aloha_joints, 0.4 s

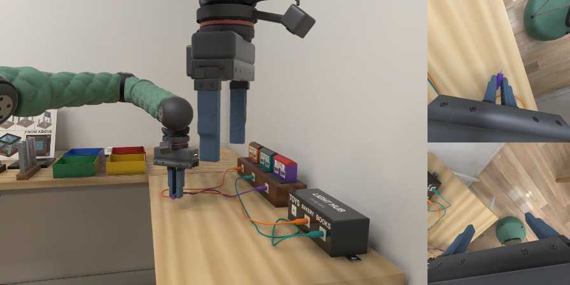R joints 101 24 -86 98 -79 97 -105, 738 49 259, 0 0 -100, 0 -100 0, 110. L joints -29 93 21 136 87 -81 -49, 493 442 47, 0 -3 -100, -99 11 -1, 10. Torso joints 554. Base. Camera 847 -339 325, -30 94 -17, 95 31 0
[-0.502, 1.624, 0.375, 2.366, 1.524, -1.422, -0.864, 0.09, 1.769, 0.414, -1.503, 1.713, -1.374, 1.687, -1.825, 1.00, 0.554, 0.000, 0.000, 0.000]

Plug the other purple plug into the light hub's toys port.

[-0.637, 1.857, 0.452, 2.252, 1.622, -1.236, -0.229, 0.00, 1.768, 0.414, -1.503, 1.713, -1.375, 1.686, -1.824, 1.00, 0.554, 0.000, 0.000, 0.000]
